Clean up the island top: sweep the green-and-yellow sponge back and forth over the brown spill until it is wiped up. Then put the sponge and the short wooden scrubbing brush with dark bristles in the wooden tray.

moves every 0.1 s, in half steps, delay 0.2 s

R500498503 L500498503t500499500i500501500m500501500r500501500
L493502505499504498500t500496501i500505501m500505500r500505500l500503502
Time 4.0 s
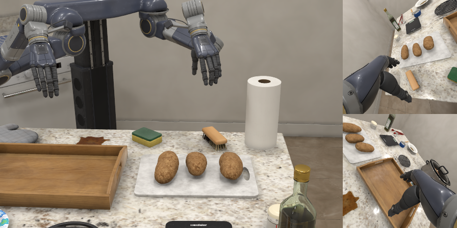C523 R405627609501600500538499407096t515488623i521606624m504606625r487607622l472604602e343628659 L524631641499600499466501594096t515512623i521394624m504394625r487393622l472396602e537627725

L483510504498508494500i500506501
R501498504 L469518505496516488500t500493501i500506501m500505500r500505500l500503502
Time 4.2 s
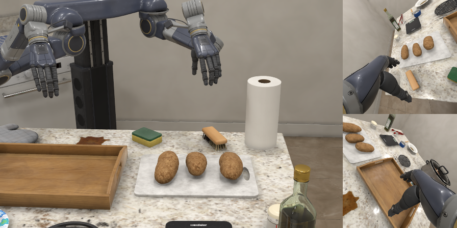C523 R405627609501600500538500407096t515488623i521606624m504606625r487607622l472604602e343629659 L524631641499600499466501594096t515511623i521395625m504394625r487394622l472396602e537627725

L453526506496524483500m500505500r500505500l500504502
L444534507495528479500t500489502i500504501m500502500
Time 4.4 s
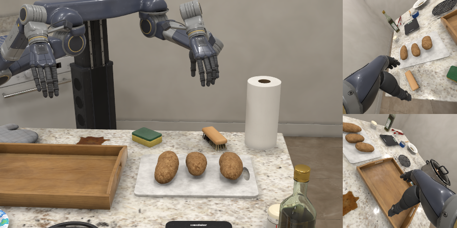C523 R405627609501600500538500407096t515488623i521606624m504606625r487607622l472604602e343628659 L522632641503600498470503595094t515509624i521400625m504398625r487398622l472398604e537628725

L441536507494528477500t500499500i500501500m500502500
L440536508494530477500t500492501i500504500m500502500
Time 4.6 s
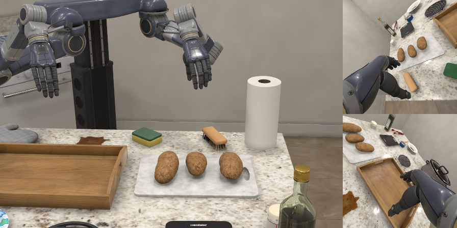C523 R405627609501600500538500407096t515488623i521606624m504606625r487607622l472604602e343628659 L517636642509599496480506598087t515504625i521402626m504401625r488401622l472401605e537631726

L440536508494530477500t500503499i500498499m500501500
L441536507495530479500t500503499i500499499
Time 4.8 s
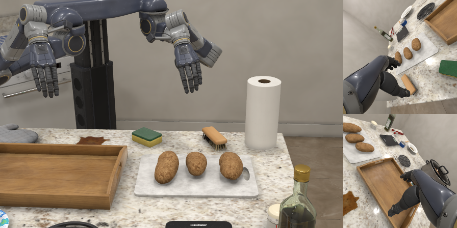C523 R405627609501600500538500407096t515488623i521606624m504606625r487607622l472604602e343628659 L510640642518598492492510599083t515501625i521404626m504402625r488402622l472402606e536634726

L441536507495530479500i500498500e496518505
L442538508494530477500e496516505
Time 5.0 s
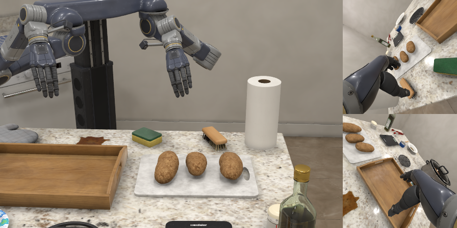C523 R405627609501600500538500407096t515488623i521606624m504606625r487607622l472604602e343628659 L504644642525596487504512599081t515500625i521404625m504403625r488402622l472402606e535637727

L442538508494530477500t500501500e495518503
L441536510495530479500e493516500
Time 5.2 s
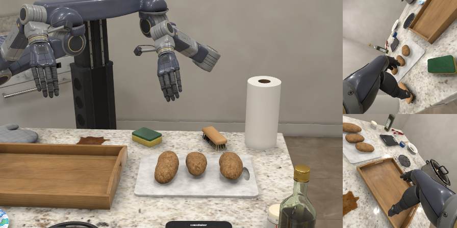C523 R405627609501600500538500407096t515488623i521606624m504606625r487607622l472604602e343628659 L498648643531593482517513598085t515503624i521403625m504403625r488402622l472402606e534639727

L441536510495530479500e492514499
L441538507494532477500e492514499
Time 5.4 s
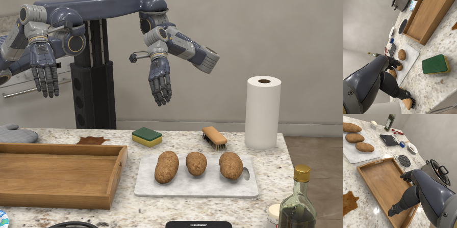C523 R405627609501600500538500407096t515488623i521606624m504606625r487607622l472604602e343628659 L491652643537590476529513595086t515504624i521403626m504403625r488402622l472402606e534641727

L441538507494532477500e493512497
L444536507493530480500
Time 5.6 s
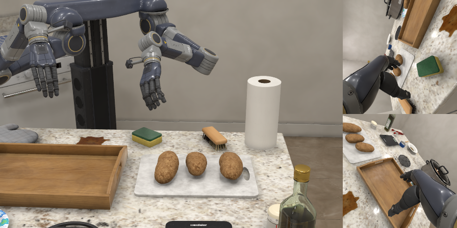C523 R405627609501600500538500407096t515488623i521606624m504606625r487607622l472604602e343628659 L485656644541586470541512590086t515504624i521403626m504403625r488402622l472402606e533642727

L447534508493528480500
L455528509496524483500
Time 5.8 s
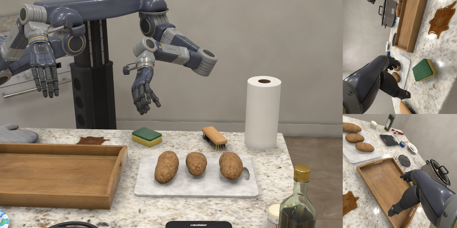C523 R405627609501600500538500407096t515488623i521606624m504606625r487607622l472604602e343628659 L479660644544582463553510584086t515504624i521403626m504403625r488402622l472402606e532644727

L467522508496516488500
L482512505498510494500
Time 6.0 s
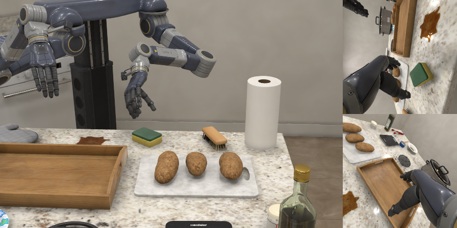C523 R405627609501600500538500407096t515488623i521606624m504606625r487607622l472604602e343628659 L473664644546577457562507578086t515504624i521403626m504403625r488402622l472402606e531645726

hold
hold
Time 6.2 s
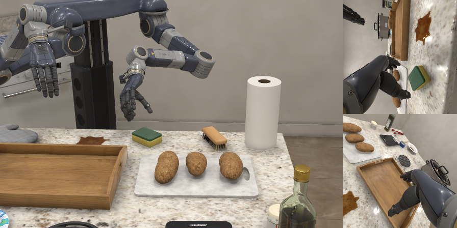C523 R405627609501600500538500407096t515488623i521606624m504606625r487607622l472604602e343628659 L470666645547575453566506575086t515504624i521403626m504403625r488402622l472402606e530645725

hold
hold
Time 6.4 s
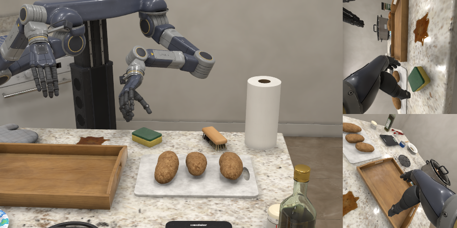C523 R405627609501600500538500407096t515488623i521606624m504606625r487607622l472604602e343628659 L470666645546575453567505574086t515504624i521403626m504403625r488402622l472402606e530645725

hold
hold
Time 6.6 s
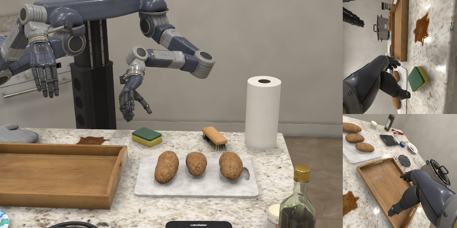C523 R405627609501600500538500407096t515488623i521606624m504606625r487607622l472604602e343628659 L470666644546575453567505574086t515504624i521403626m504403625r488402622l472402606e530645725

L501496504
hold
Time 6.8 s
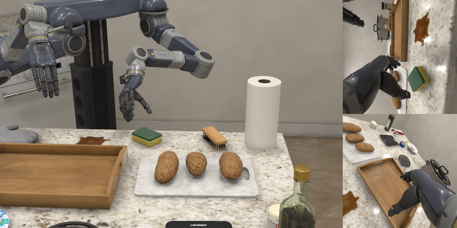C523 R405627609501600500538500407096t515488623i521606624m504606625r487607622l472604602e343628659 L470666644546575453567505574086t515504624i521403626m504403625r488402622l472402606e530645725

L502498503499500498500
hold
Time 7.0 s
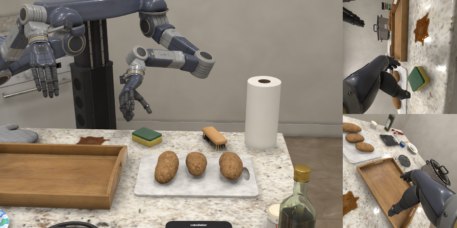C523 R405627609501600500538500407096t515488623i521606624m504606625r487607622l472604602e343628659 L470666645546575453567505574086t515504624i521403626m504403625r488402622l472402606e530645725

L501502502
L507514495
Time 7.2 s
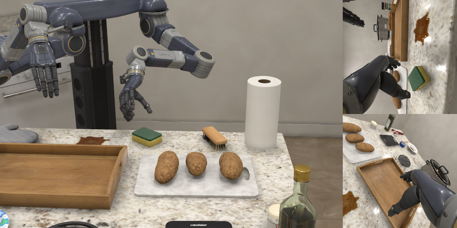C523 R405627609501600500538500407096t515488623i521606624m504606625r487607622l472604602e343628659 L470666645547575453567505574086t515504624i521403626m504403625r488402622l472402606e530645725

L513528491
L520544486
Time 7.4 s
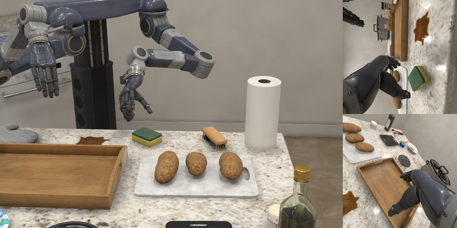C523 R405627609501600500538500407096t515488623i521606624m504606625r487607622l472604602e343628659 L470666644547575453567505574086t515504624i521403626m504403625r488402622l472402606e530645725

L520552486e503518518
L516550489e501516516
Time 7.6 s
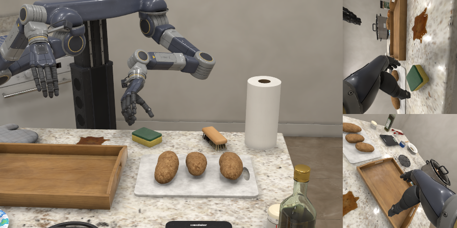C523 R405627609501600500538500407096t515488623i521606624m504606625r487607622l472604602e343628659 L472670643547575453567505574086t515504624i521403626m504403625r488402622l472402606e530647727

L513544494e499518513
L506538498e497518509
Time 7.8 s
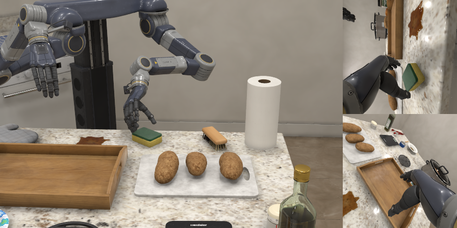C523 R405627609501600500538500407096t515488623i521606624m504606625r487607622l472604602e343628659 L474676641547575453567505574086t515504624i521403626m504403625r488402622l472402606e530649729

L503530500
L501516502
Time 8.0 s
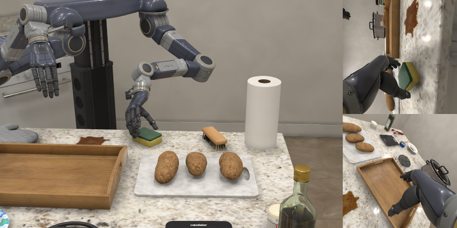C523 R405627609501600500538500407096t515488623i521606624m504606625r487607622l472604602e343628659 L475681640547575453567505574086t515504624i521403626m504403625r488402622l472402606e530651730

hold
hold
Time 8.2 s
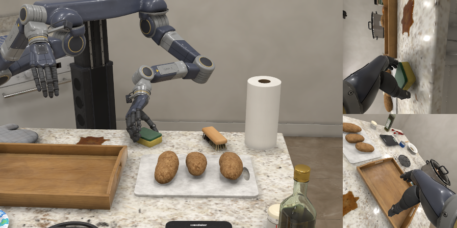C523 R405627609501600500538500407096t515488623i521606624m504606625r487607622l472604602e343629659 L475684640547575453567505574086t515504624i521403626m504403625r488402622l472402606e530653731

Lt500499500m500501500r500501500l500498499
Lt500491500i500508500m500509500r500509500l501504502
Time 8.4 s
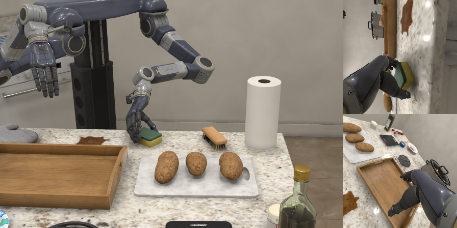C523 R405627609501600500538500407096t515488623i521606624m504606625r487607622l472604602e343628659 L475684640547575453567505574086t515504624i521403626m504403625r488402622l472402606e530653732

Lt500488500i500511500m500512500r500512500l501506503
Lt500488500i500510500m500512500r500512500l501507503
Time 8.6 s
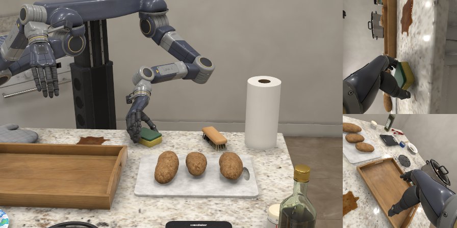C523 R405627609501600500538500407096t515488623i521606624m504606625r487607622l472604602e343628659 L475684640547575453567505574085t515503624i521403626m504403625r488403622l472401605e530653732

Lt500489500i500510500m500512500r500512500l500510502
Lt500489500i500510500m500512500r500512500l500510501
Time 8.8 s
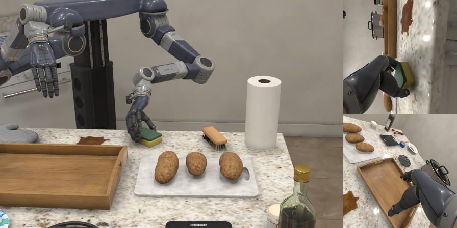C523 R405627609501600500538500407096t515488623i521606624m504606625r487607622l472604602e343628659 L475684640547575453567505574067t515494624i521412626m504412625r488412622l473406607e530653732

Lt500490500i500510500m500510500r500505500l500513501
Lt500491500i500504500m500505500r500505500l500505500
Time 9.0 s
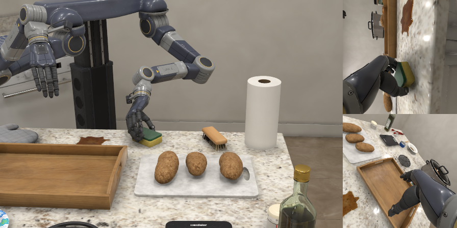C523 R405627609501600500538500407096t515488623i521606624m504606625r487607622l472604602e343628659 L475684640547575453567505574058t515490625i521416626m504417626r488418622l473412609e530653732

Lt500503500i500506500m500505500l500505500
Lt500497499i500503499m500503499r500505500l500506500
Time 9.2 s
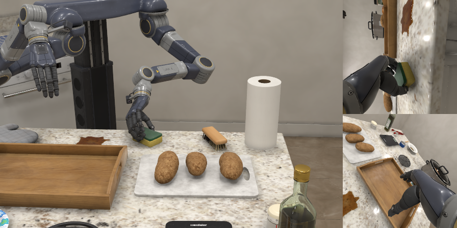C523 R405627609501600500538500407096t515488623i521606624m504606625r487607622l472604602e343628659 L475684640547575453567505574051t515488625i521421626m504422626r488423622l473419609e530653732

Lt501488498i500508498m500505498r500504500
Lt501476497i500511498m500506498
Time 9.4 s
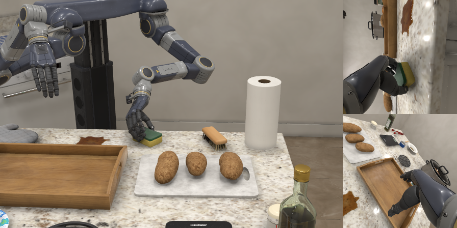C523 R405627609501600500538500407096t515488623i521606624m504606625r487607622l472604602e343628659 L475684640547575453567505574052t515490625i521422626m504423626r488425622l473421609e530653732

Lt501476496i500512498m500507498r500502500l500502500
L498488504t501479497i500512499m500508499r500503500l500503500
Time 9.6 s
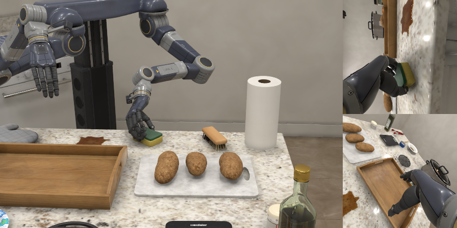C523 R405627609501600500538500407096t515488623i521606624m504606625r487607622l472604602e343628659 L475684640547575453567505574047t515486624i521424625m504424625r488428622l473426609e530653732

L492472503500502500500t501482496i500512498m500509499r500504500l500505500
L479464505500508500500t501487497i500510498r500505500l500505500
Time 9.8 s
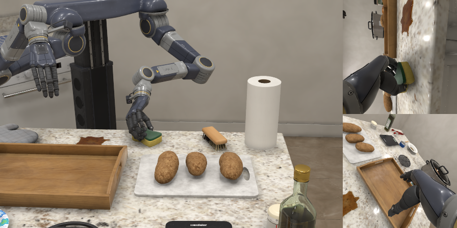C523 R405627609501600500538500407096t515488623i521606624m504606625r487607622l472604602e343628659 L475684640547575453567505574036t515478624i521427625m504426625r488429622l473426609e530653732

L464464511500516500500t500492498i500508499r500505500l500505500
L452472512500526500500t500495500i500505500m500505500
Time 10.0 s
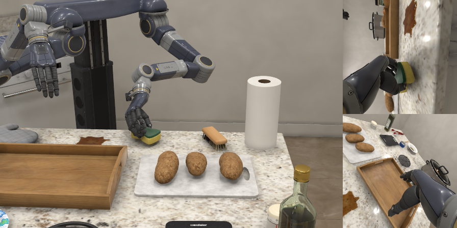C523 R405627609501600500538500407096t515488623i521606624m504606625r487607622l472604602e343628659 L474680640546575452568505573031t515475623i521429625m504429625r488431622l473430609e530652731

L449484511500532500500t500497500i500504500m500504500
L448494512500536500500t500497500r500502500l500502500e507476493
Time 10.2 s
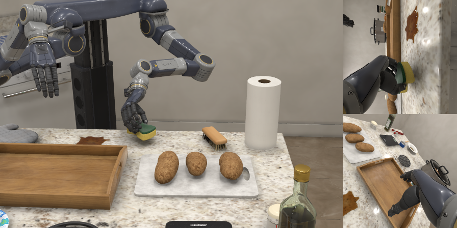C523 R405627609501600500538500407096t515488623i521606624m504606625r487607622l472604602e343628659 L469677641542575449573505568031t515476623i521430625m504430625r488435622l472432609e530650729

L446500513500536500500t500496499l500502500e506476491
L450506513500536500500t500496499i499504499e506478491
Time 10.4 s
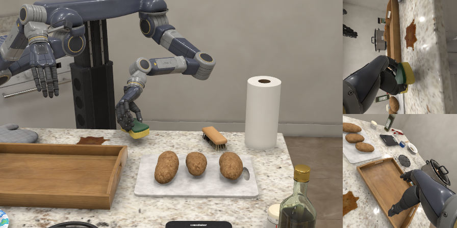C523 R405627609501600500538500407096t515488623i521606624m504606625r487607622l472604602e343628659 L463676641536575444581505558035t515480624i521429626m504430626r488436622l472433609e530648728

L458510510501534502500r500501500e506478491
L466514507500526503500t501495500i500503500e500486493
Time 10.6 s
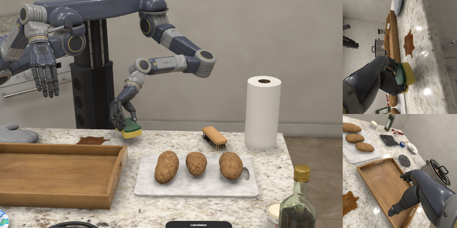C523 R405627609501600500538500407096t515488623i521606624m504606625r487607622l472604602e343628659 L457676642528575440588505546037t515482624i521429626m504430626r488437622l472435609e531645727

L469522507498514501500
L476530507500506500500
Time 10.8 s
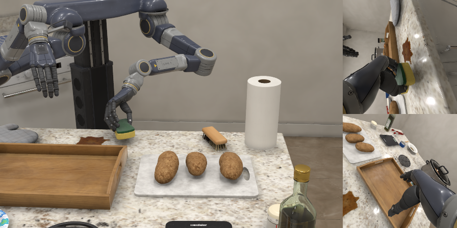C523 R405627609501600500538500407096t515488623i521606624m504606625r487607622l472604602e343629659 L453677643520575437593505535039t514484624i521429625m504430626r488437622l472435609e532643726

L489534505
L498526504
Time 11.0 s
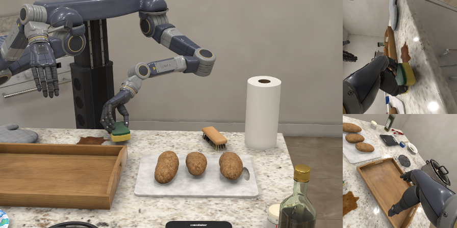C523 R405627609501600500538500407096t515488623i521606624m504606625r487607622l472604602e343628659 L449680643517575436595505531041t515485625i521428626m504430626r488437622l472435609e531643725

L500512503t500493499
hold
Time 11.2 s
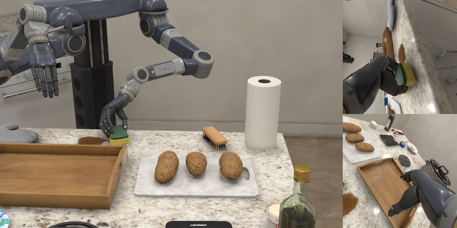C523 R405627609501600500538500407096t515488623i521606624m504606625r487607622l472604602e343628659 L448684643517575436595505531041t515485625i521428626m504430626r488437622l472435609e530645725

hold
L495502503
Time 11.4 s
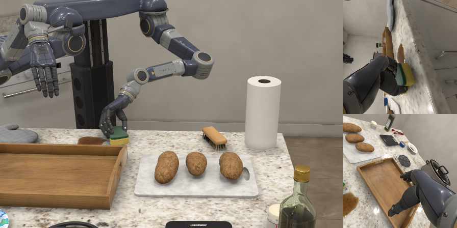C523 R405627609501600500538499407096t515488623i521606624m504606625r487607622l472604602e343628659 L448684643517575436595505531041t515486625i521428626m504430626r488437622l472435609e529646726

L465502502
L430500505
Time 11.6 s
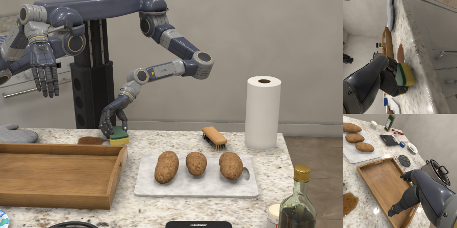C523 R405627609501600500538499407096t515488623i521606624m504606625r487607622l472604602e343628659 L448685643517575436595505531042t514486625i521428626m504430626r488437622l472435609e529646726

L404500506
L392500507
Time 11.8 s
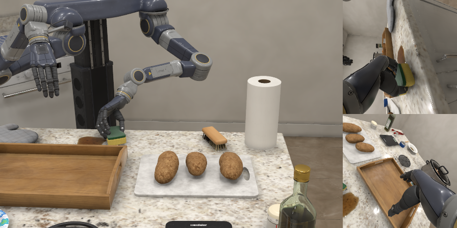C523 R405627609501600500538500407096t515488623i521606624m504606625r487607622l472604602e343628659 L443685643517575436595505531042t514486624i521429626m504430626r488438622l472435609e527647724

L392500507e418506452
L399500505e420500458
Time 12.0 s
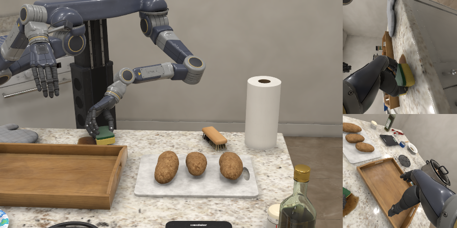C523 R405627609501600500538500407096t515488623i521606624m504606625r487607622l472604602e343628659 L432685644517575436595505531042t514486624i521429626m504430626r488438622l472435609e520649720

L421500499e434496468
L448500492
